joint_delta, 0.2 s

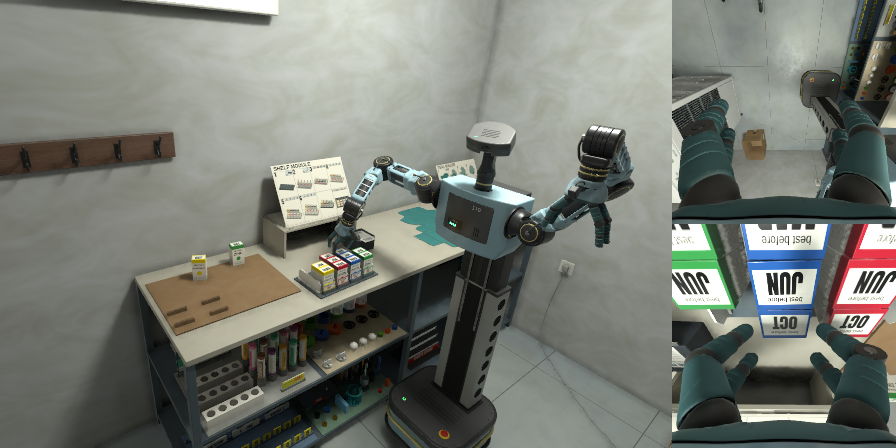R joints 59 100 -79 125 -114 79 -151, 328 -475 134, 1 -31 -95, 100 5 0, 63, tips 19 -39 131, 19 40 131, -19 39 131, -19 -39 131. L joints 6 143 8 72 -39 115 -95, 343 438 580, 0 0 -100, 0 -100 0, 112, tips 19 66 131, 19 -66 131, -19 -66 131, -19 66 131. Torso joints 793. Base. Camera 1394 791 969, -58 -71 -40, -79 61 6

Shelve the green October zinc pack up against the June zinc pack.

R517502524500531542521519t500490500i500509500m500510500r500490500
